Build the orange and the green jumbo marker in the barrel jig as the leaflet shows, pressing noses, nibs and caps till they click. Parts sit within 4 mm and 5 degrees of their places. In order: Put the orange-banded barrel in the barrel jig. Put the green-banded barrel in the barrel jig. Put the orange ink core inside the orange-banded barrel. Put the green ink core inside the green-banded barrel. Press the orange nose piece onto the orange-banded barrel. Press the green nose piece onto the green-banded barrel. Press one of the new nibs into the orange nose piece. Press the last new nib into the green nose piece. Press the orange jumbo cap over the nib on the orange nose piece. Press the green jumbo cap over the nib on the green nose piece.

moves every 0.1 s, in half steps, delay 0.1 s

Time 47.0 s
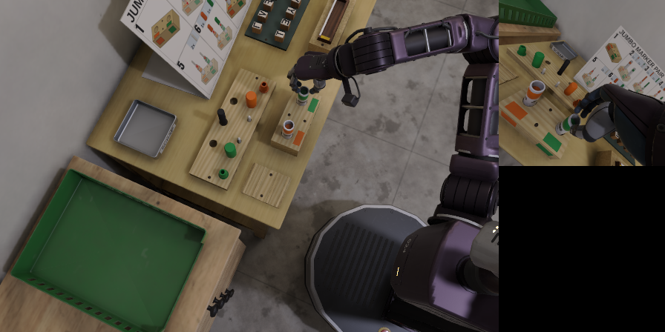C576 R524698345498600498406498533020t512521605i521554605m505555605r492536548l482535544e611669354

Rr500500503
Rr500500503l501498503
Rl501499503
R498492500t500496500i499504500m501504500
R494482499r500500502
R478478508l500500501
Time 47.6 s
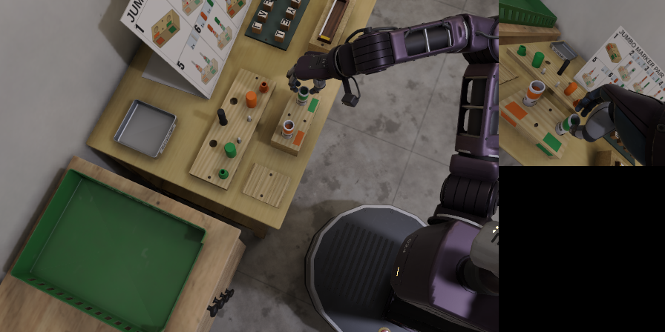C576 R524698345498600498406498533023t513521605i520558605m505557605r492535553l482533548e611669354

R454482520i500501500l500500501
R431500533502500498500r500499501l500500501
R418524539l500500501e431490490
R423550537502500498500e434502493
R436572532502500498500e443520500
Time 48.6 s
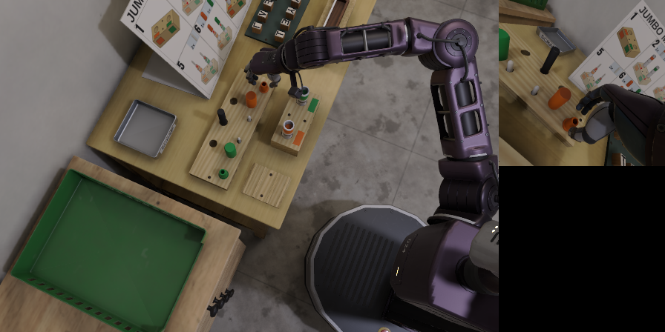C576 R501714357500600500406500533030t512518605i520561605m506561605r492534555l482533550e590672354

hold
R500502498
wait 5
R502500500t500505500i500494500m500495500
hold
Rt500505500i500494500
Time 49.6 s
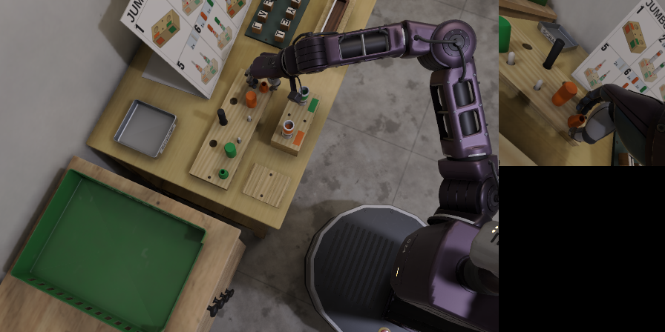C576 R501718357500600500406500533029t512518605i520560606m506560605r492534555l482533550e591674355

R500500498t500505500i500494500m500495500
Rt500504500i500494500m500495500
Rt500504500i500494500m500495500
Rt500500499i500497500m500495500
Ri500499499m500495500
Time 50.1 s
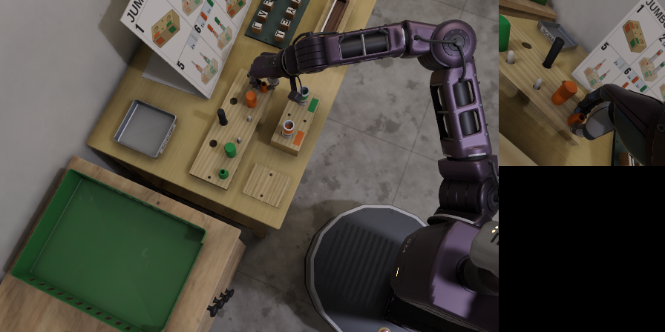C576 R501718357500600500406500533014t512525605i520551606m506552605r492534555l482533550e591674355

Rm500497500
Rt501507499i499496499m499499499
Rt501513497i499493498m499498498r500500498l500500498
R500488498t501512498i499494499
R500476498t501510498i499494498r500500497l501500498
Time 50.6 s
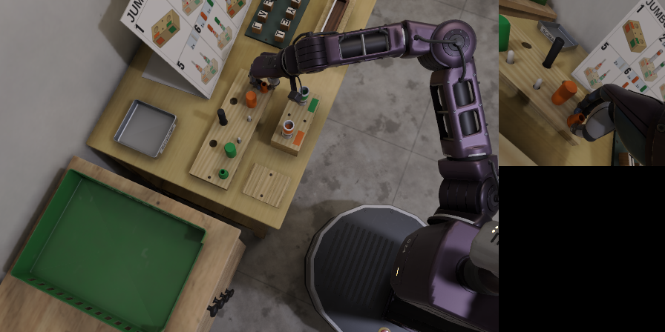C576 R501718357500600500406500533012t512525604i520550606m505549605r492534555l482533550e591674355

R503454492i499493498l501500498
R507428481r500500498
R515410462m500497499r500500498l500500498e509460483
R525410439r500500498l500500498e516454480
R532422420r500500498e520456481
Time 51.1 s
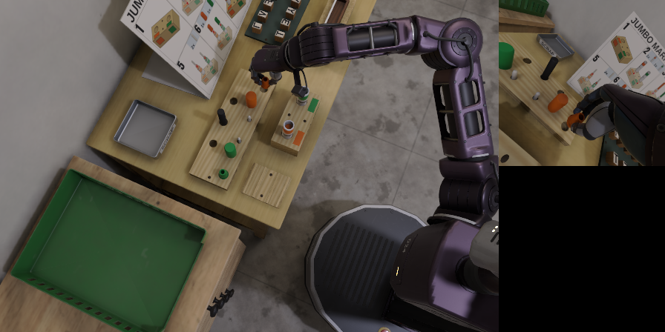C576 R502705354499600500406499533012t512526604i521550606m505550605r492534551l483533547e592669352

R538436409t502511497i498492497m500496498r500500498l500500498e520460481
R539454403t502512496r499500498l500501498e520464481
R539472405i498491497
R532490422r500501499
R519506450r500501499l500501499
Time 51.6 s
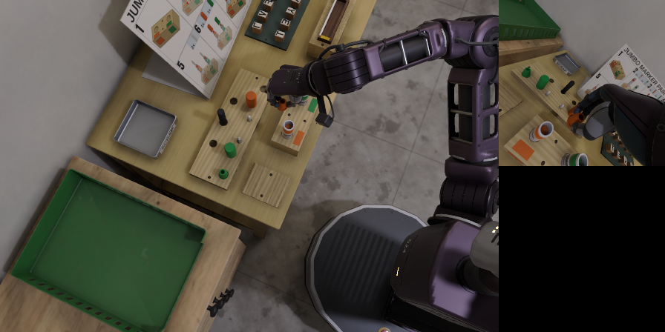C576 R512690332499600500406499533011t512526604i520550606m505549605r492534548l482534544e596659348

R508512475
hold
R501502496
Rt502512497r500501499
R500500498
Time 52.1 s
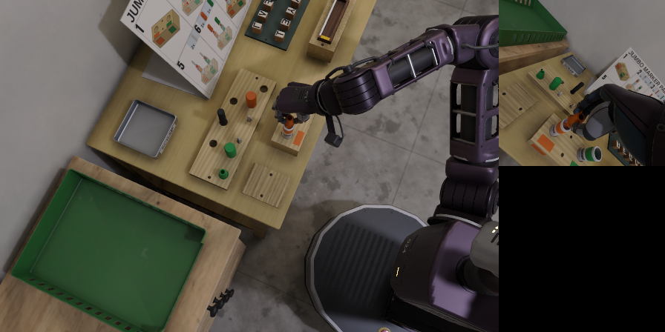C576 R514691325500600500406500533011t512526604i521550606m505549605r492535548l482535543e597657347

hold
hold
hold
R500508498
R500518498
R500524498
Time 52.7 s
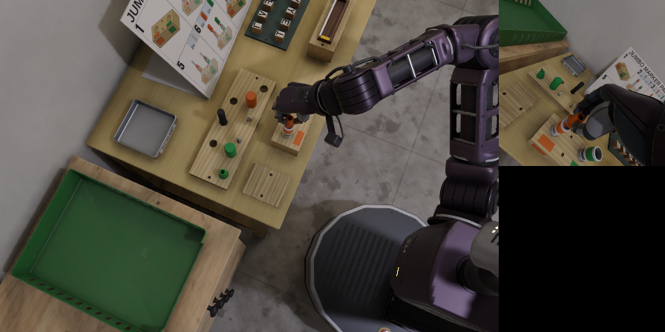C576 R514692325500600500406500533011t512526604i521549606m505549605r492536547l482535543e597658347

R500526498
R500524498
R500518498
R500514498
Ri498491497m500498500
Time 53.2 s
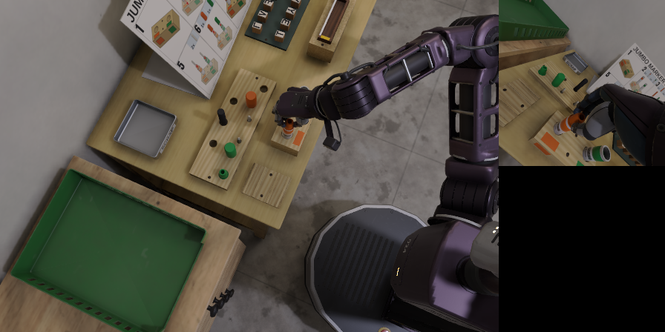C576 R514697325499600500406499533011t512526604i521549606m505549604r492536547l482535543e597660349

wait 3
R500510498
hold
R498510500t504512497i497490496
R498510500
hold
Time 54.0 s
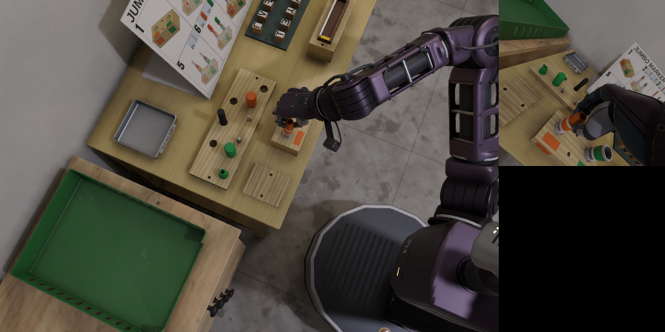C576 R514698325499600500406499533011t511526604i520549606m505549605r492536547l482535543e597660349

hold
R500506498
R500502498t503509498i499493498m500499500
R498500500t501503499i500498499
R498500500t500499500i500501500m500501500
Rt500497500i500503500m500503500
Rt500495500i500505500m500505500
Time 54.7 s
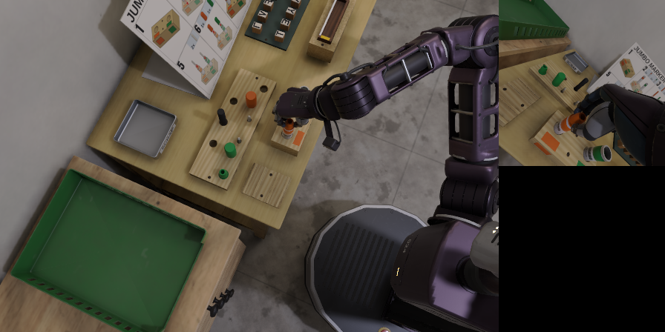C576 R514698325500600500406500533013t511524604i520550605m505549605r492536547l482535543e597660349

hold
Rt500499500i500504500m500505500
Rt501501500r500498502l500498502
Rr500499505l500499505
Rr500499504l500499504
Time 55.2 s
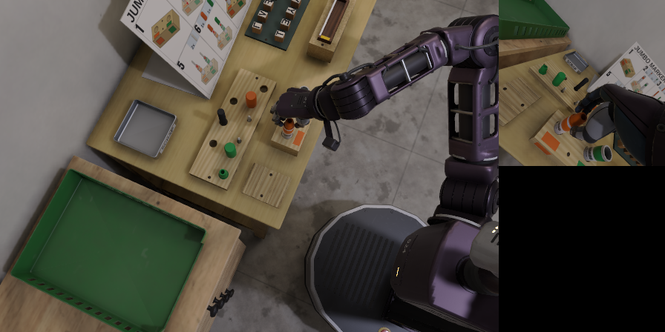C576 R514698325500600500406500533022t511521604i520556606m505555605r492535547l482534543e597660349

Rr500500503
Rr500501503l500500501
R500492498t501496500i500504500m500505501l500500501
R500480498r500500503l500500501e503488492
R493468493l500500501
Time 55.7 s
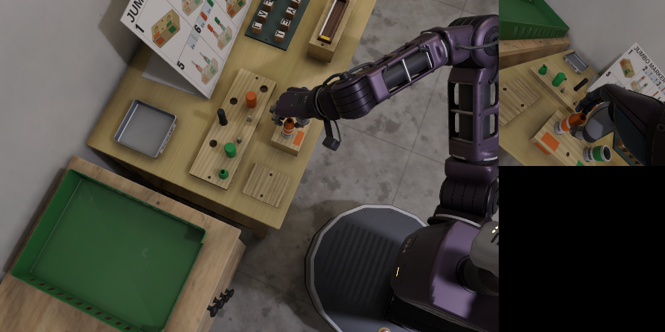C576 R514697325500600500406500533025t512520604i520558606m505558605r492535553l482533548e597660349

R482460485502500498500t500499500l500500501
R460468473507500497500r500499501l501500502
R434488458509500497500
R418512447509500497500
R412528444509500497500e408484444
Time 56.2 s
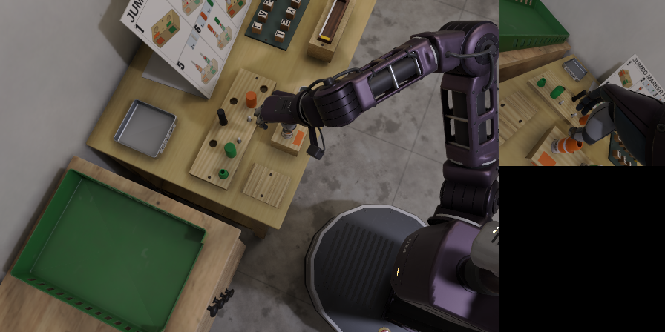C576 R505691319502600504406500533030t513518604i520560606m505561606r492534555l482533550e589654342

R414542445511500498500e409492440
R416550447511500498500e411504440
R421558450511500498500
R427566453511500498500
R442568462508500499500
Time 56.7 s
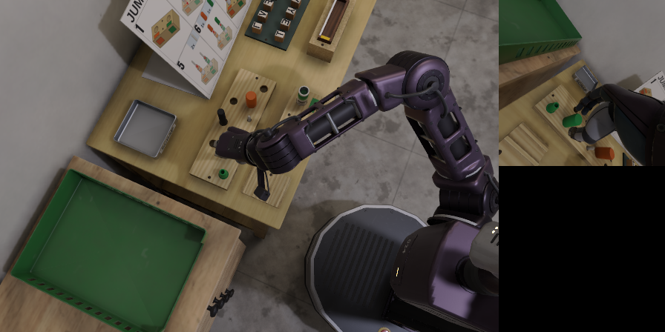C576 R483703306506599513406501533030t513518604i520560606m505561606r492533555l482533550e565653327

R464564475506500501500
R484554489504500501500
R497542495
R501528496
hold
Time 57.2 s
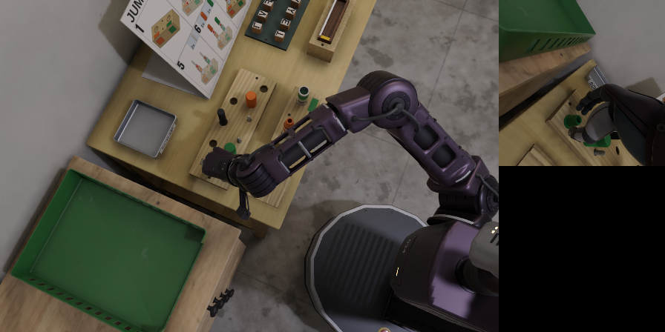C576 R476717302506598516406501533030t513518604i520560606m505561606r492533555l482533550e554660321

hold
hold
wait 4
R500500498t500505500i500494500m500494500e501494496
R500502498
Rt500505500i500494500m500494500
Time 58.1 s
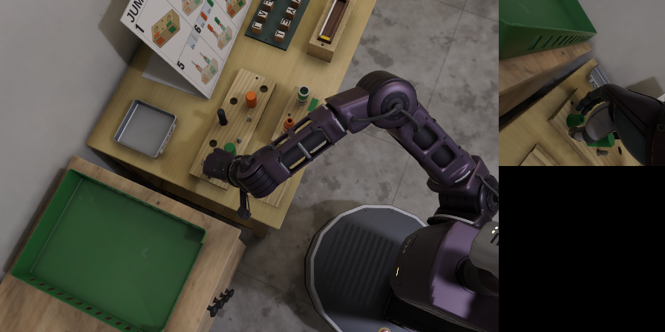C576 R476718302506598516406500533025t513520605i520558606m505558606r492533555l482533550e554660321

Rt500505500i500494500m500494500
Rt500504500i500494500m500494500
Rt500504500i500494500m500494500
Rt500499500i500498499m500494499
Rt500503499i500497499m500498499
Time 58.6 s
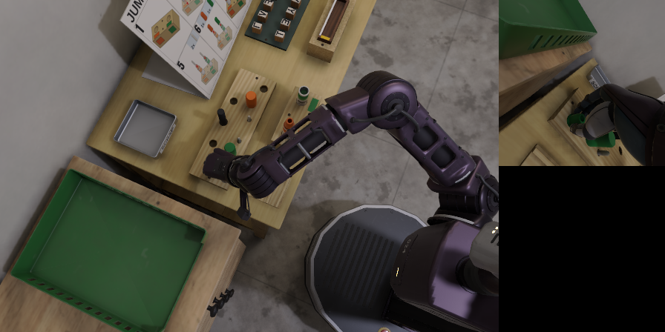C576 R476718302506598516406500533014t513524605i520551606m505550606r492533555l482533550e554660321

Rt501509497i499496498m500497498r500500499l500500499
Rt501515496i499494498m500497498r500500497l500500498
R502500498t501511497i499495498
Rl500500498
Rt501509498r500500498l500500498
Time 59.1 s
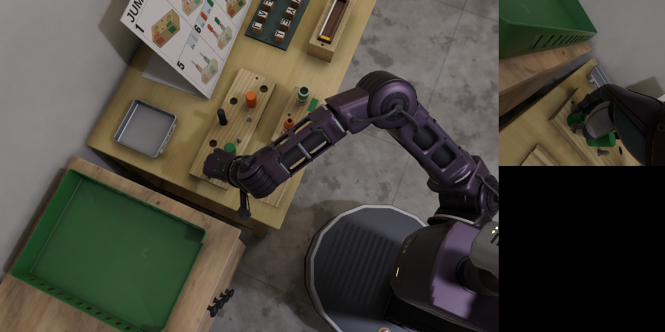C576 R477718302506598516406500533012t513525604i520550605m505549605r492533553l482533548e554660321

Rr500500498
hold
Rr500500498l501501498
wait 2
R502498498r500501498l500500498
R502490498
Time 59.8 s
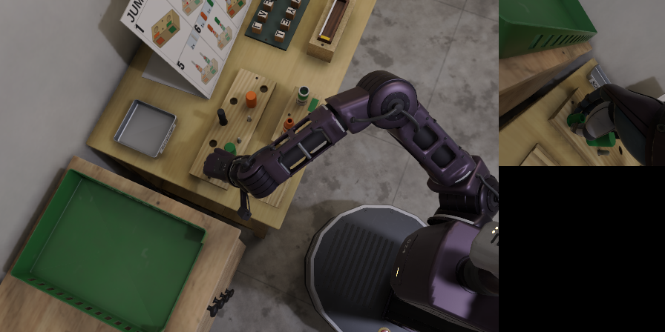C576 R477718302506598516406500533012t512525605i520550605m505549605r492533550l483534545e554660321

R500478498
R504458501
R511434506r499501499l500501500
R525418519
R539412533498500502500e553466523
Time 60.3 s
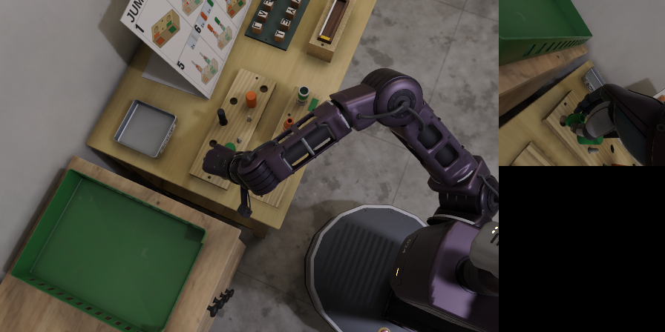C576 R477710303506598516406500533012t512525605i520550605m505549605r492534548l482534543e556657321

R553420548
R565432558
R572446563
R576458566t502511497i499494499m499496498r500501499e584484543
R578466568498500500500t502513496i499493498m499495497e591484538
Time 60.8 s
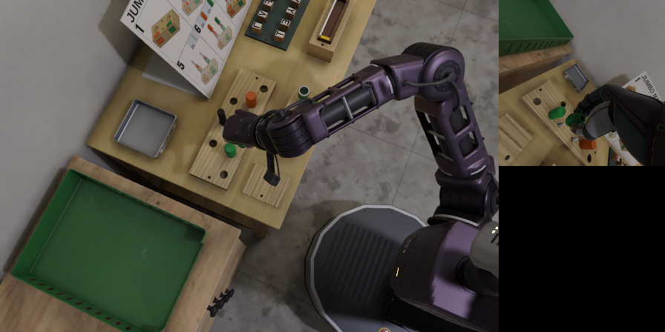C576 R491692315505599515406500533012t512525605i520550605m505549605r491535548l482535543e572651331

R579472571e588498542
R581482573m500495498l500500499e585516547
R581492573e583528549
R578502568e579534546
R572514565498502500500e574542543
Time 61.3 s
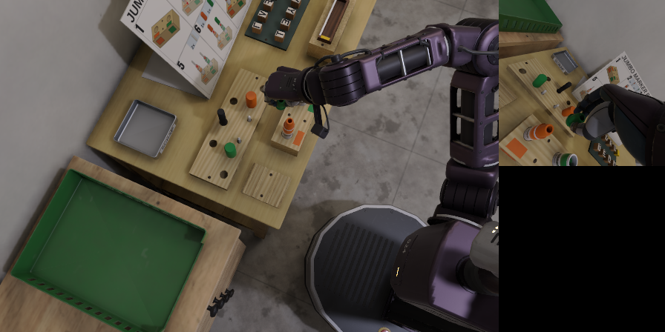C576 R512686334504599514405500533011t513526604i520550606m505549605r491536547l482535543e595652342

R556524550e555544536
R534528528e532538526
R511522508
hold
R500502500
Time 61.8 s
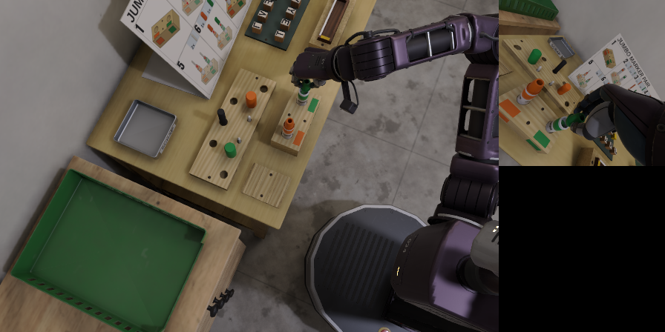C576 R524691345504599513406500533011t513526604i520550606m505549605r491536547l482535542e607661350

hold
hold
hold
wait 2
R498508498
R497518495
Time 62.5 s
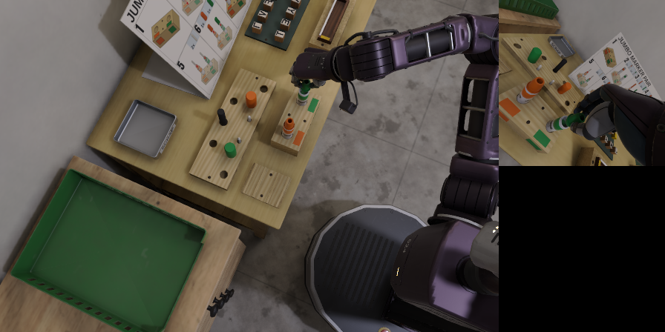C576 R524692345504599513406500533011t513526604i520550606m505549605r491536547l482535542e608662350

R499524496
R500526498500498500500
R500522498
R500518498
R500514498
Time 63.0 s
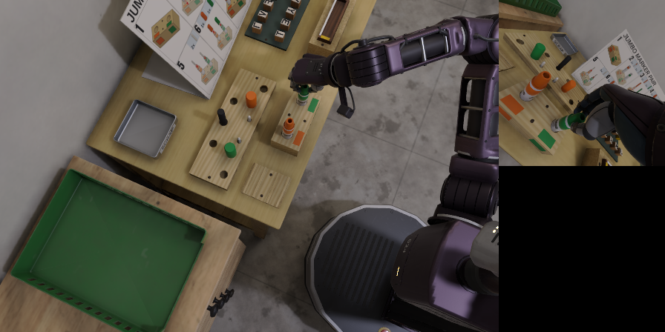C576 R524697345504599513406500533011t513526604i520550606m505549605r491536547l482535542e608664352

hold
R498510500i498492498m500496499
hold
hold
R500504498
R500502500t502509498i499494498m500497499
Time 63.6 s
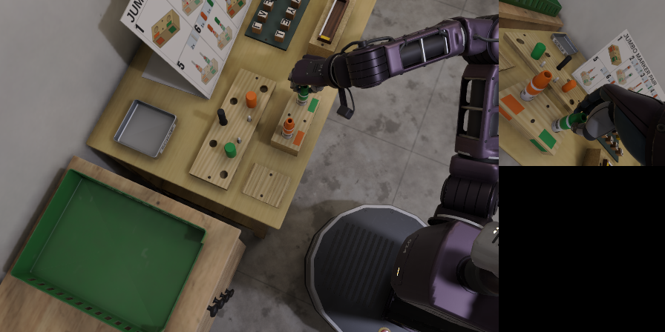C576 R523698345504599513406499533011t512526604i520550606m505549605r491536547l482535542e608664352

R498502500t501503499i500498499m500499499
R498500500t500499500i500501500m500501500
Rt500497500i500503500m500503500
Rt500495500i500505500m500505500
Rt500496500
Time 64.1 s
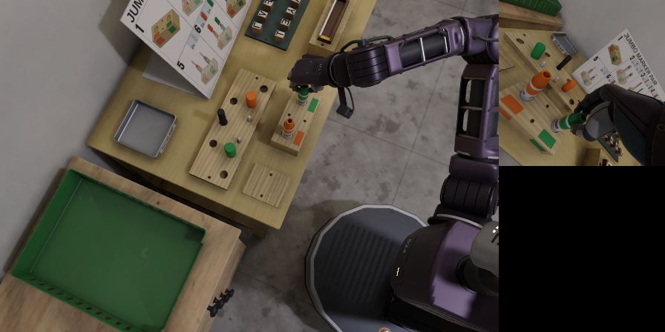C576 R523698345505599513406500533015t512523604i520552606m505551605r491536547l482535542e607664352

Rt500498500i500505500m500505500r500500501l500500501
Rt500501500r500499503l500499503
Ri500501499r500498506l500498505
Rr500500504l500499503
Rr500500502
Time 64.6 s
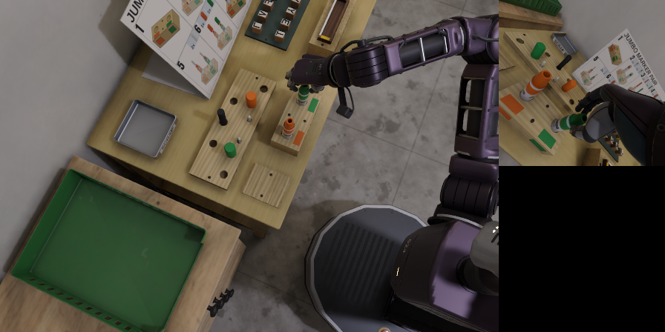C576 R523698345505599513406500533022t512522604i520557605m505556605r492534551l481534546e607664352

Rr500500502l501499502
R501494496l501499503
R501482496
R493472493r500500502
R482470487498500500500l500500501
R462478475496500501500t501502500m500499500
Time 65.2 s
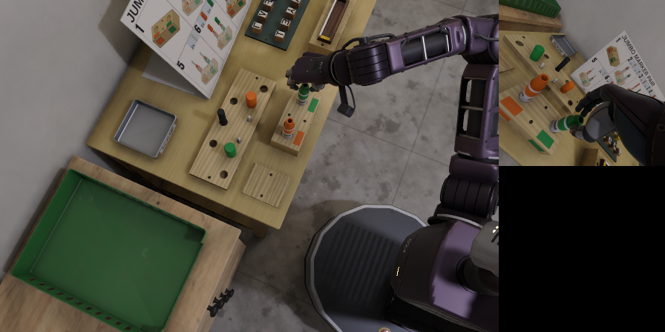C576 R523694345504599513406500533022t512522604i520557605m505557605r492534554l482533549e607663351

R438490461496500501500t501507499i500498500m500497499r500500499l500500499e446468474
R419506450495500503500t501502500i499500500m500499500r500499501l501500500
R412518444493500503500t501505499i500498500m500497499r500499500l500500499
R414530447491500503500t500499500i500501500m500500501r500500501l500500501
R417538449491500505500t500504499i500498500m500498500r500500499l500501500
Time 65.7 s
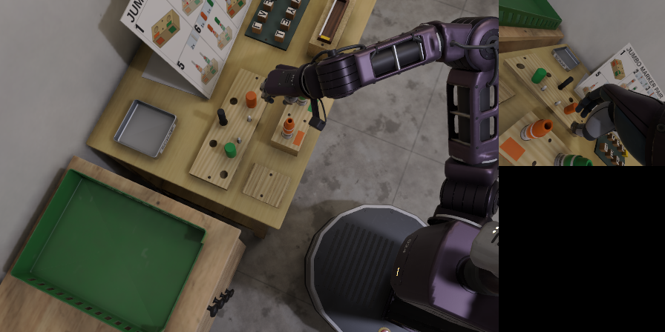C576 R507693335503600508406501533017t513526604i519556605m505555605r492534555l482532549e592656345

R423552452493500505500t499497501m500501501r500500501l500500501e429506476
R431564456493500505500i500499500
R447572464493500503500m500501500r500500501
R469570478493500503500
R486560489
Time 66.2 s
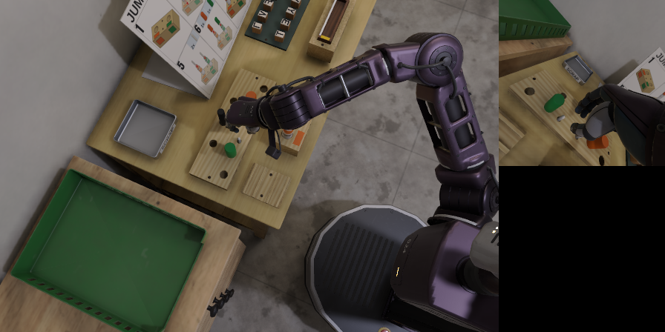C576 R488707324502600502406501533017t512525604i520554605m505555605r492534556l482532550e574659339

R497544495
R501526496
hold
hold
hold
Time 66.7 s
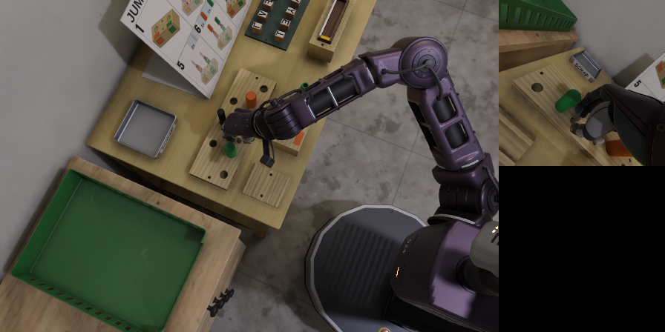C576 R486717322501600500406501533018t512524605i520555605m505555605r492534556l482532550e571663341

hold
hold
hold
R500500498
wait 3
Rt500506500i500496500m500495500
R500500498
Rt500506500m500495500
Rt500505500i500496500m500495500
Rt500505500i500496500m500495500
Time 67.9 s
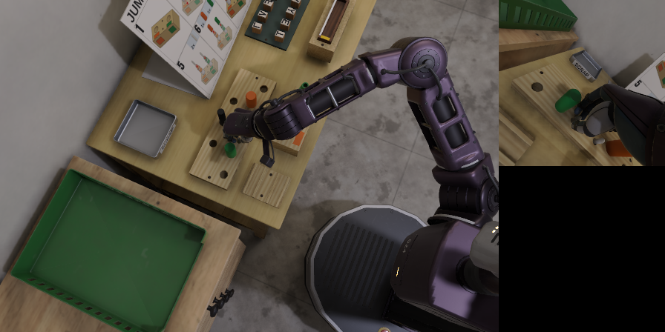C576 R486718322500600500406500533008t512530605i520551605m505550605r492534556l482532550e571663341

Rt500505500i500496500m500495500
Rt500505500i500496500m500495500
Rt500503499i500499500m500499500
Rt501508497i499497499m500498498r500500498l500501499
Rt501509496i499497498l501500498
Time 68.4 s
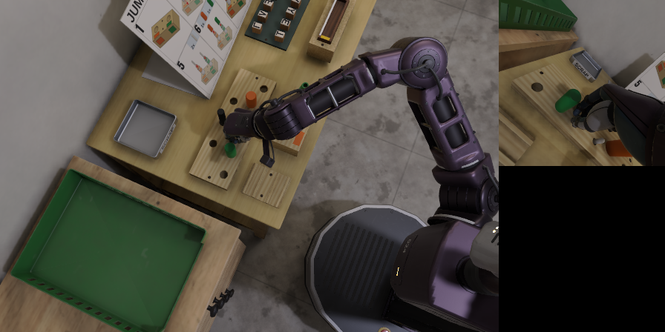C576 R486717322500600500406500533001t512533605i520548606m505545606r492534556l482532550e571663341

Rt501510497i499494498m500496498r500500497
Rt501508498l501500498
Rt501507498r500500498l501500498
Rt501508497i499495498m500497499r500500498
Rr500500498l500500498
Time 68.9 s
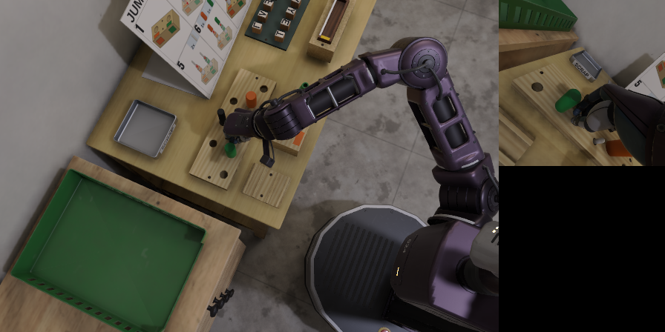C576 R486718322501600500406500533000t512536604i521548606m505543604r492534552l483533547e571663341

hold
Ri498495499r500500498l500500498
hold
R500498498
R500496498
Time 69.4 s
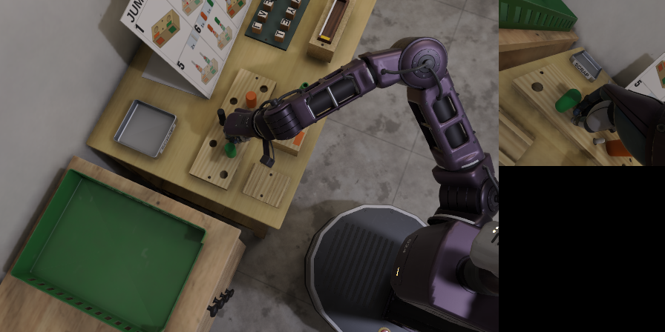C576 R486718322500600500406500533000t512536604i520549606m505542604r492533550l482533545e571663341

R500486498e503490494
R500474498
R500456498
R504440499
R513422498
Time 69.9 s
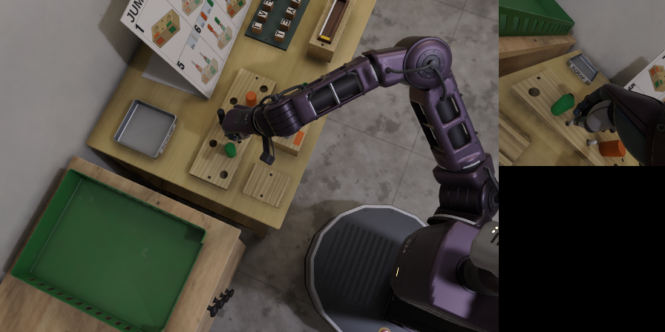C576 R486711323500600500406500533000t512536604i520549606m505542604r492533549l482533545e571661340

R524408500e530468493
R540408501e541466495
R557414502
R571428502
R581442504
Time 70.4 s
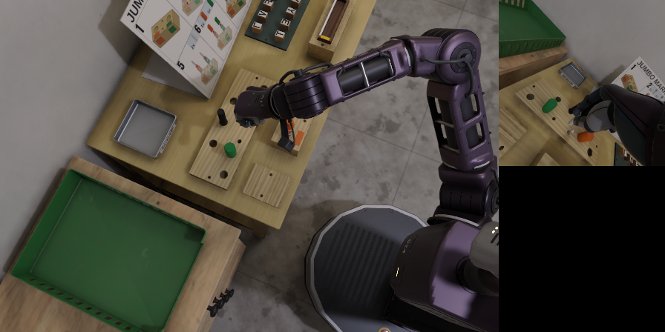C576 R496690323500600500406500533000t512536604i520549606m505542604r492533549l482533545e580654339

R584460504
R581476504e570498520
R559492502
R533504500
R512506500
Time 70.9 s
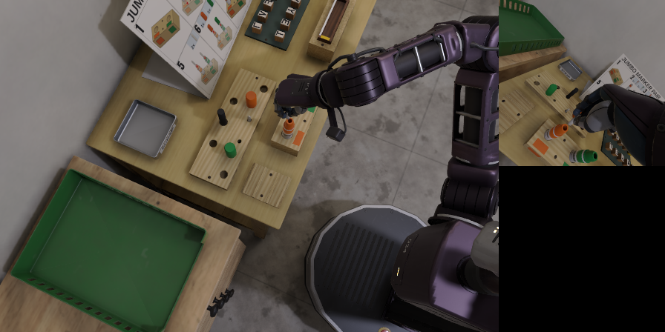C576 R514682324500600500406500533000t512536604i520549606m505542604r492533549l482533545e597653343

hold
R500500498
hold
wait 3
R500504498493500505500
R502508498489500506500
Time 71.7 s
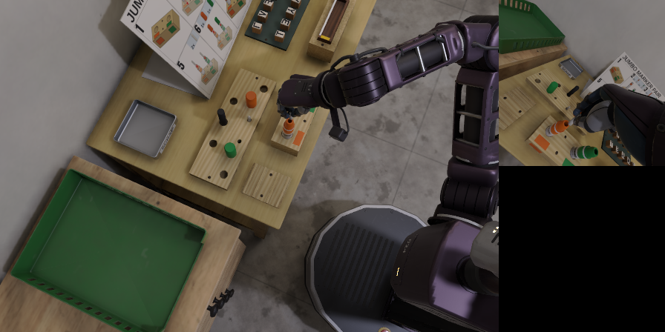C576 R515683325500600500406500533000t512536604i520549606m505542604r492533549l482533545e598653344

R502514500491500505500
R500518498
R498524498
R500526498
R500526498
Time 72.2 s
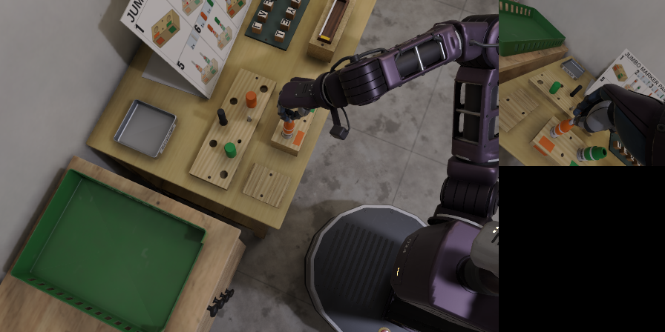C576 R515688325497600495406499533000t512536604i520549606m505542604r492533549l482533545e599656347

R500522498
R500514498
R500506498
hold
hold
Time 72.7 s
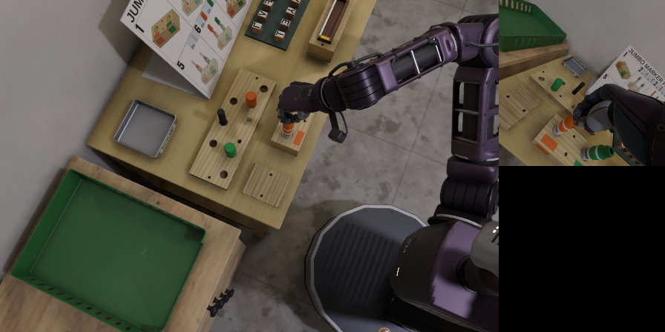C576 R515692325497600495406499533000t513536604i520549606m505542604r492533549l482533545e599658348

hold
Rt500505498i499495498m499500500r500501500l500501500
R498500498
Rr499502500
Rm501500500
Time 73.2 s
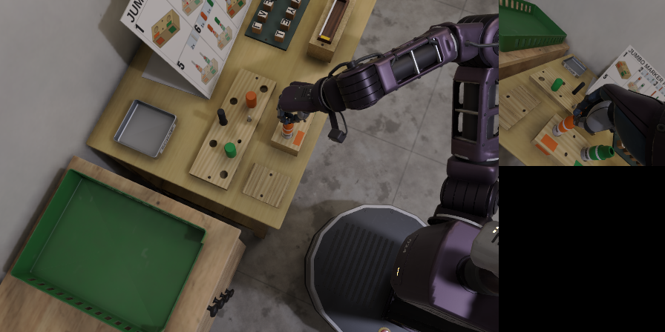C576 R515692325497600494406499533000t512536604i520548606m504542604r492534549l482534545e599658348

hold
hold
Rt501502499i499498499m500502500r500500501l500500501
R500498498t500491501i500507500m500512502r500500502
Rt500479501i500516500m501523502l500499504
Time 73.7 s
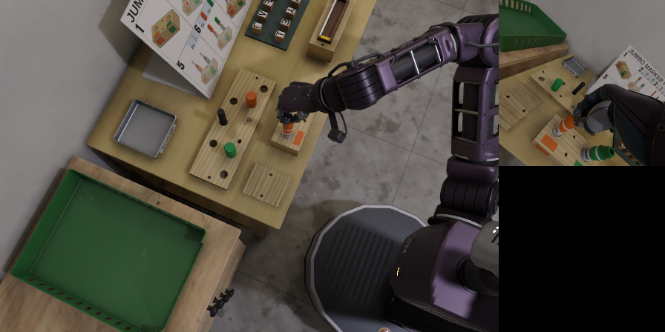C576 R515692325497600494406499533000t512535604i520549606m505542604r491535550l482534545e599658348

Rt500475500i500517499m500525501r500498503
R498498498t500481500i499515500m500519500r500498503l501499503
R498500498500500502500m499508499r500499503
R500508498503500509500i500503500l501500501
R500518498510500514500l500500501
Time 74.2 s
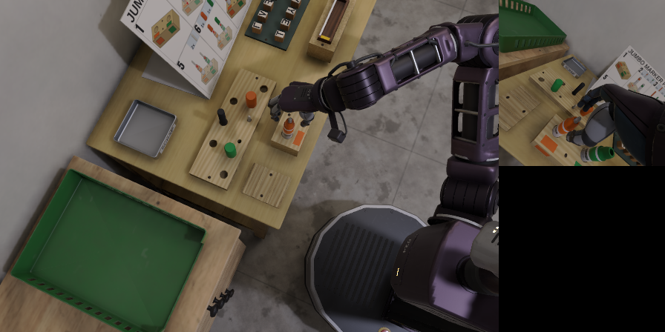C576 R515692325496600494406498533046t512511605i520569606m505569605r491533554l482533549e599658348

R503530496515502521500r500500501
R501538494518502527500
R501542494517500529500
R501544494516500527500e508538522
R501544494509500518500e501534518
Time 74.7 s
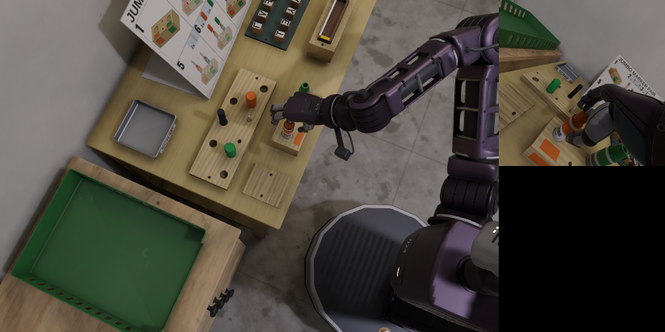C576 R514701325476597508409474532046t512510605i520568605m505569605r491533555l482533550e603663351

R501542496
R498536498
R500530498
R500524500
R500528500
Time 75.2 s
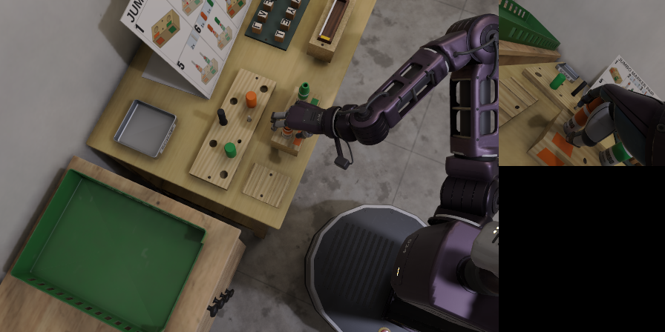C576 R514708324469595511411468531046t512510605i520568605m505569605r491533555l482533550e602669354

hold
Ri499500500
R498524502m501500500
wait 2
R496510501
R496494501
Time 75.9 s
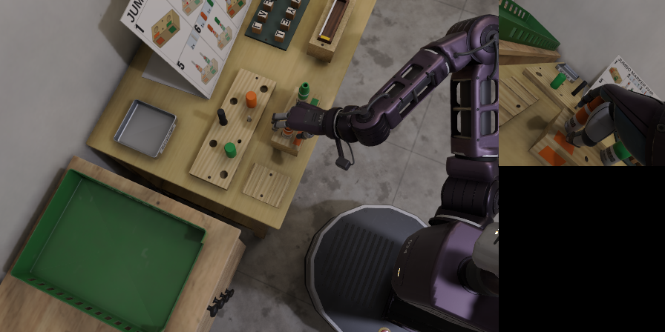C576 R515709324469594511411467531046t512510605i519569605m506569605r491533555l482533550e602670355

R496474501
R498452498
R501438496i501500500e513472486
R501436496e511472486
R498438500501500496500e507472485
